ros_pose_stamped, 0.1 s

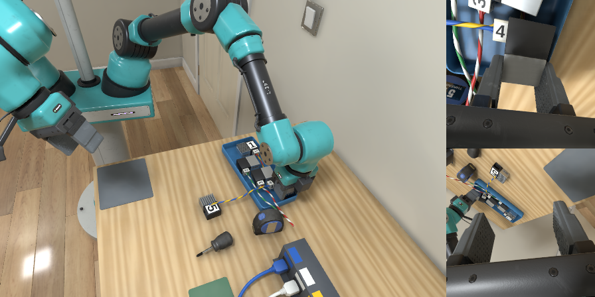R 623 96 254, 12 49 -86, -53 -71 -47, 70. L 676 559 46, -7 -2 -100, -18 98 0, 39. Camera 1074 248 652, -68 21 -70, 25 97 5
right_pose: {position: {x: 0.6232, y: 0.0961, z: 0.2543}, orientation: {x: -0.924, y: 0.281, z: 0.013, w: 0.260}}
right_gripper: {position: 0.0700}
left_pose: {position: {x: 0.6758, y: 0.5592, z: 0.0462}, orientation: {x: 0.088, y: -0.995, z: 0.005, w: 0.035}}
left_gripper: {position: 0.0390}

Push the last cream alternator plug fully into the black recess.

right_pose: {position: {x: 0.6234, y: 0.0958, z: 0.2543}, orientation: {x: -0.924, y: 0.281, z: 0.014, w: 0.261}}
left_pose: {position: {x: 0.6759, y: 0.5592, z: 0.0413}, orientation: {x: 0.092, y: -0.995, z: 0.005, w: 0.035}}
left_gripper: {position: 0.0540}
